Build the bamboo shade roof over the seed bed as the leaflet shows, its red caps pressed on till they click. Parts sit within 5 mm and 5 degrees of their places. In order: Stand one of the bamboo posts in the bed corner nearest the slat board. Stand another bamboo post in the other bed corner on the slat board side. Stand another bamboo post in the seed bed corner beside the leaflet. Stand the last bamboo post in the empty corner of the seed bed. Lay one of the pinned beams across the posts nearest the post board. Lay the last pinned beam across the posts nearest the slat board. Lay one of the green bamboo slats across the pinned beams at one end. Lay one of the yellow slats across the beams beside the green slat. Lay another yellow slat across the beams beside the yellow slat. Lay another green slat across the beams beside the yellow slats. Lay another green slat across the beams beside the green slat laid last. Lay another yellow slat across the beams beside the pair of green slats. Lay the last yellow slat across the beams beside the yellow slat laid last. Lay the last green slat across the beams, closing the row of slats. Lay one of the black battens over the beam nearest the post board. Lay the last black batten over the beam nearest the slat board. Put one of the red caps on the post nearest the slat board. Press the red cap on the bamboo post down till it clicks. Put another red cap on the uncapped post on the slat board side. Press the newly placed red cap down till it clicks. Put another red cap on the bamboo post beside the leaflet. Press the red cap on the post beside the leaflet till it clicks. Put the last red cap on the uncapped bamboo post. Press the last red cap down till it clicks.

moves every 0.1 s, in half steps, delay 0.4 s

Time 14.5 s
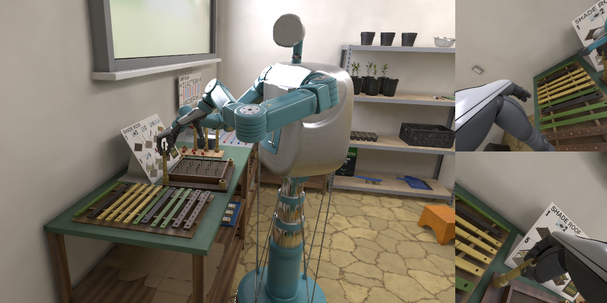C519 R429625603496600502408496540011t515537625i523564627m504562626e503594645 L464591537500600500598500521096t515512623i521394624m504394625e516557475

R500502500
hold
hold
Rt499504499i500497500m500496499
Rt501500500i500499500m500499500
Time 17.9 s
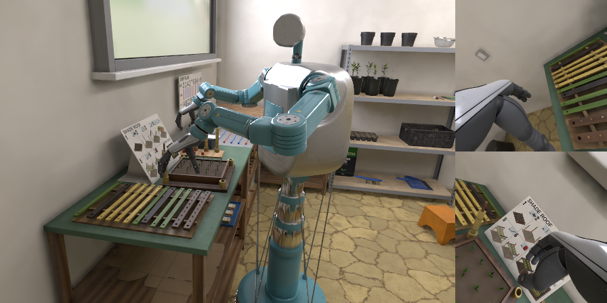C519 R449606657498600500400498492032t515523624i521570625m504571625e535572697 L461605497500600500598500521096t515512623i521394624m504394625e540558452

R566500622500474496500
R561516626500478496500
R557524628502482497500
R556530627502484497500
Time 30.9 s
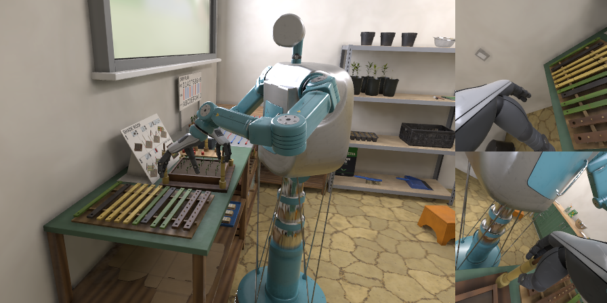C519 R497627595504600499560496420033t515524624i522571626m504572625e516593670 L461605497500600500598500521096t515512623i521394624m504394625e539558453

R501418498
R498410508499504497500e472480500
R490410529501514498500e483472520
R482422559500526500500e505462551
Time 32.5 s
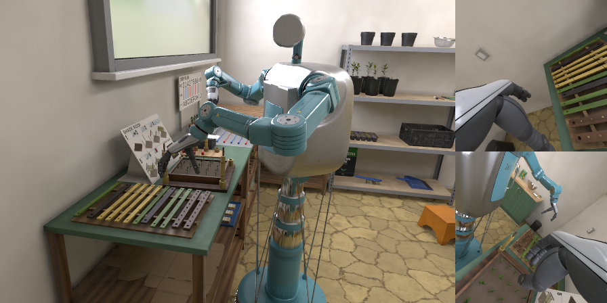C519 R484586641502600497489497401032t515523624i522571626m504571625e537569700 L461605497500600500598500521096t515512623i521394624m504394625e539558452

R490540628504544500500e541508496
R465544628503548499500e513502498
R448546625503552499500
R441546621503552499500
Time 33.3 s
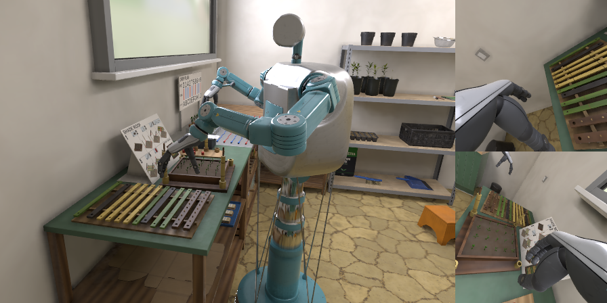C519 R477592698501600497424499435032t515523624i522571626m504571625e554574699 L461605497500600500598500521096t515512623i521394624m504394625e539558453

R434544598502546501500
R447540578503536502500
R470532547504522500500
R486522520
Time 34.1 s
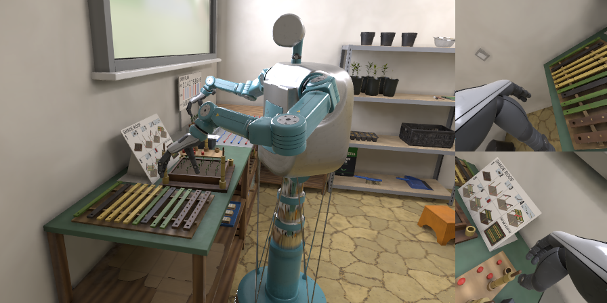C519 R453607735501600499401500487032t515523624i522571626m504571625e535563702 L461605497500600500598500521096t515512623i521394624m504394625e539558453

R501502498500502500500
hold
hold
hold
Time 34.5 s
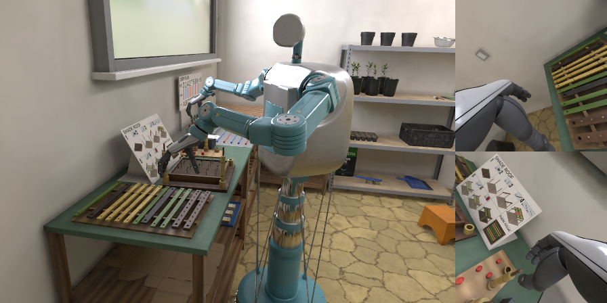C519 R453608735500600500401500487032t515523624i522571626m504571625e535563701 L461605497500600500598500521096t515512623i521394624m504394625e539558453

R501528498
R503556499
R503574499
R500574500
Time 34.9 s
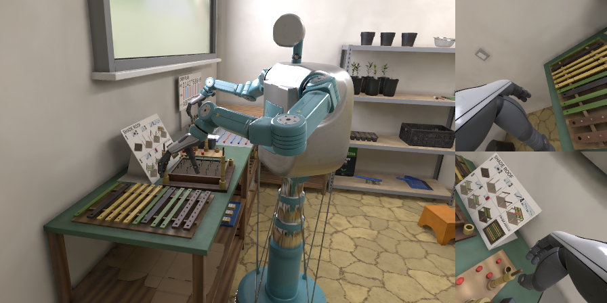C519 R453608735500600500401500488032t515523624i522571626m504571625e535564701 L461605497500600500598500521096t515512623i521394624m504394625e539558453

R500562500
R500544500
R500526500
R500514500
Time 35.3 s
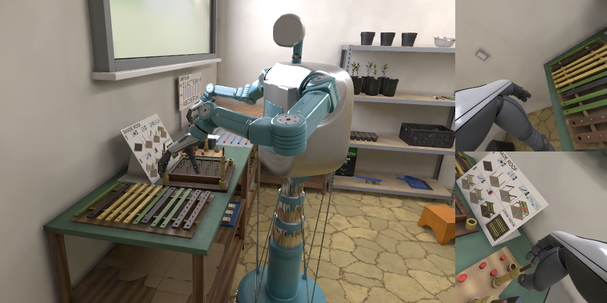C519 R453620735500600500401500488032t515523624i522571626m504571625e534568699 L461605497500600500598500521096t515512623i521394624m504394625e539558453

hold
R500502500
hold
hold
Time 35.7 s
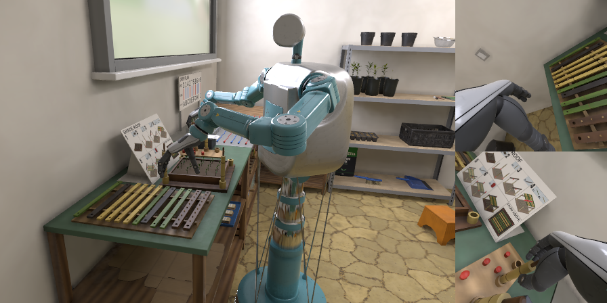C519 R453628735500600500401500488032t515523624i522571626m504571625e532571697 L461605497500600500598500521096t515512623i521394624m504394625e539558453

Rt500505501i501496501m500496501
Rt500506501
Rt500507500m500496500
Rt501508499i500494499m500495499
Rt501509499i499493499m500494499
Rt501508499i499494499
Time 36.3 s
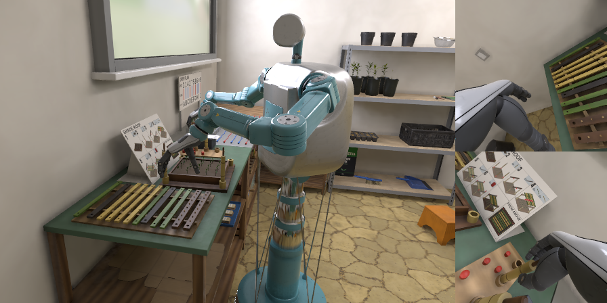C519 R453628735500600500401500488029t515525625i522569627m504569626e532572697 L461605497500600500598500521096t515512623i521394624m504394625e539558453

Rt501508499i499494499m500495499
Rt501509498i499493498m500494499
Rt500511498
Rt500512497
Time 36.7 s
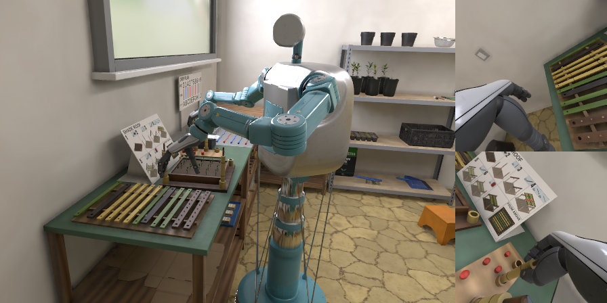C519 R453628735500600500401500488014t516534624i522563626m504563625e532572697 L461605497500600500598500521096t515512623i521394624m504394625e539558453

Rt499512496
R500502500t498512496
hold
hold
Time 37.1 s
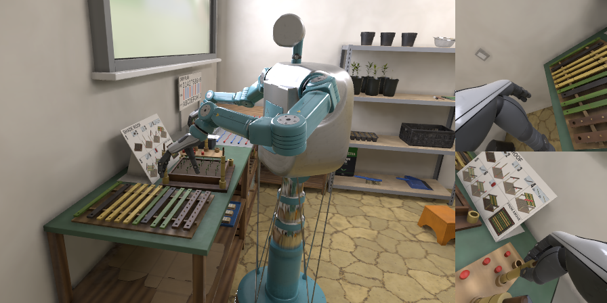C519 R453628735500600500401500488012t516535625i521561626m503561626e532572697 L461605497500600500598500521096t515512623i521394624m504394625e539558453

R500476500
R501448498
R501424482
R501422459
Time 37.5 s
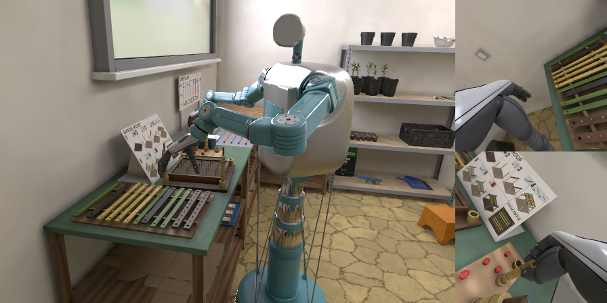C519 R453628735500600500401500488012t515535625i521561626m503562626e532572697 L461605497500600500598500521096t515512623i521394624m504394625e539558453

R495432421
R489448387
R480464368
R469474366
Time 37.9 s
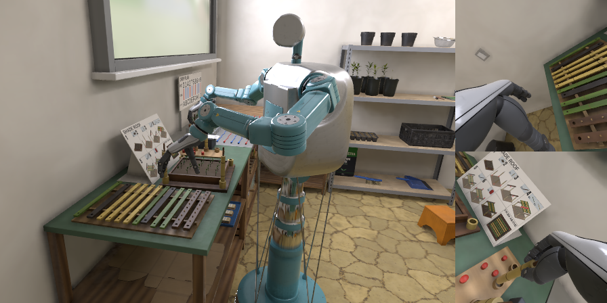C519 R454617732500600500401500488012t514535625i521561626m503562626e535569699 L461605497500600500598500521096t515512623i521394624m504394625e539558453

R459488367
R454502372
R455520383
R461532401
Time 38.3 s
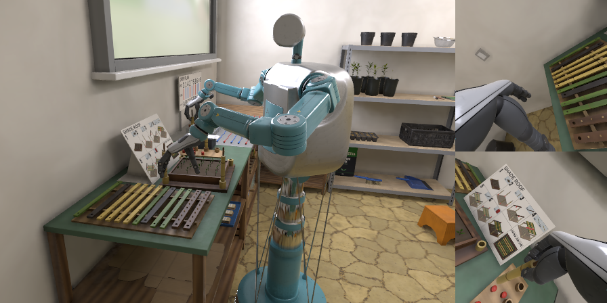C519 R451607709501600501401501488012t514535625i521561626m503562626e543570700 L461605497500600500598500521096t515512623i521394624m504394625e539558453

R473532436
R486526469
R495516493
R500508500
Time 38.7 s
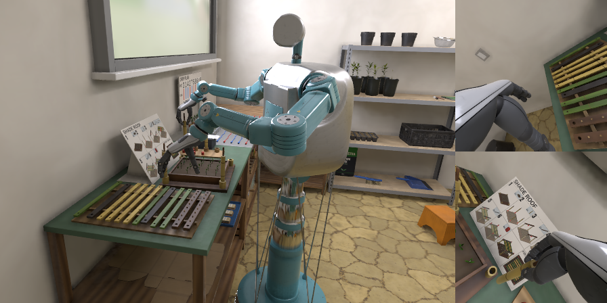C519 R442609684501600501401501488012t514535625i521561626m503562626e537570699 L461605497500600500598500521096t515512623i521394624m504394625e539558453

R499504502499500502500
R500502500
hold
hold
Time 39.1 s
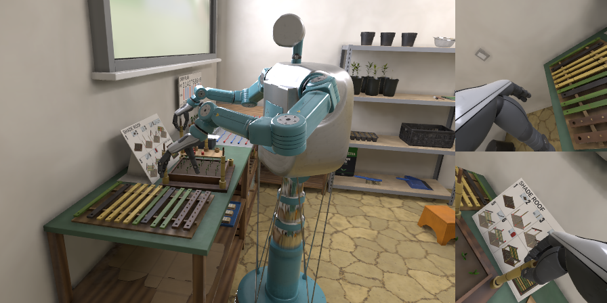C519 R439614678501600500401501488012t514535625i521561626m503562626e533572697 L461605497500600500598500521096t515512623i521394624m504394625e539558453

hold
R500502500
R501506498503498502500
R502512497
R502512497504500505500
R501512498
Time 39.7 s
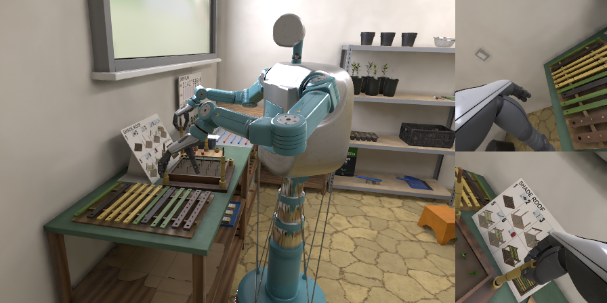C519 R439614678500600500401500488012t514535625i521561626m503562626e533573697 L461605497500600500598500521096t515512623i521394624m504394625e539558453

R501512498503500502500
R501512498502500501500
R500512500
R500510500
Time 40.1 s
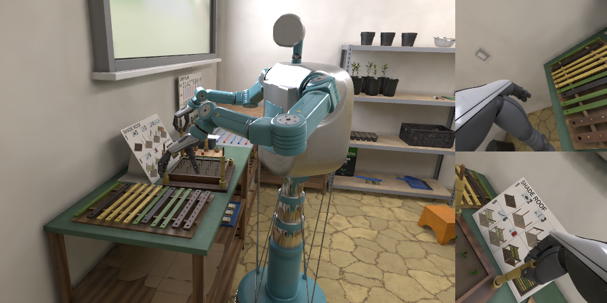C519 R440616677498600502401499487012t514535625i521561626m503562626e534574696 L461605497500600500598500521096t515512623i521394624m504394625e539558453

R500510500
R500512500
R500512500
R500512500
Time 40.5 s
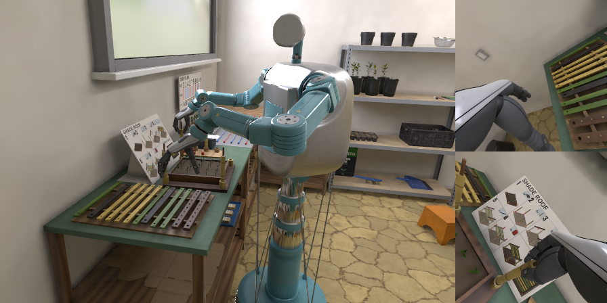C519 R440618677497600504401498488012t514535625i521561626m503562626e535575696 L461605497500600500598500521096t515512623i521394624m504394625e539558453

R500512500
R500512500
R500512500
R500512500
